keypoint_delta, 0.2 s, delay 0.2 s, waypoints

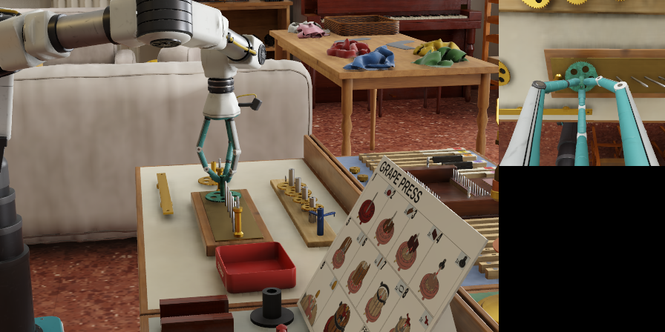R -69 529 1867, 0 100 0, -36 0 -93, 9, tips 0 -10 199, 8 5 199, -11 6 199. Camera 616, 0 26 97, 100 2 0

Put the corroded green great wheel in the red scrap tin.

R500429500497501492503500509t500508497i490494495m510494496
